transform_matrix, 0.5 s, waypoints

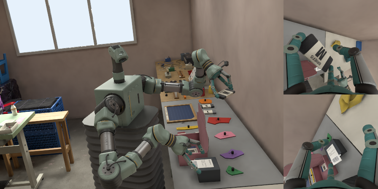R 493 -202 211, 74 35 -58, -52 -24 -82, 117, tips 0 -15 146, 80 46 142, -80 47 142. L 599 135 430, 67 -33 -66, 59 -30 75, 99, tips 0 15 146, 68 -39 146, -69 -39 147. Base. Camera 714 -1361 934, -36 87 -32, 93 35 -11
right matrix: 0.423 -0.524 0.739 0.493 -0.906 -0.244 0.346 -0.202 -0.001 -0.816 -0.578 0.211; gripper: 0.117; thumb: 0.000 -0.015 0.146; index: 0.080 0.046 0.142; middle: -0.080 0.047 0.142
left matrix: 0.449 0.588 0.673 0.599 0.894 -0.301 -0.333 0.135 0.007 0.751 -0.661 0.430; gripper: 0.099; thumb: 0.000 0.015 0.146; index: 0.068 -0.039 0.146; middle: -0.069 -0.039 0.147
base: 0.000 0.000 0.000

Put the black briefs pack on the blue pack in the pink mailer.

right matrix: 0.424 -0.519 0.743 0.492 -0.906 -0.247 0.345 -0.200 0.004 -0.819 -0.574 0.212; gripper: 0.116; middle: -0.080 0.046 0.142
left matrix: 0.449 0.589 0.672 0.598 0.893 -0.301 -0.333 0.137 0.006 0.750 -0.661 0.430; gripper: 0.084; index: 0.064 -0.038 0.148; middle: -0.064 -0.038 0.148
base: -0.055 -0.038 0.129
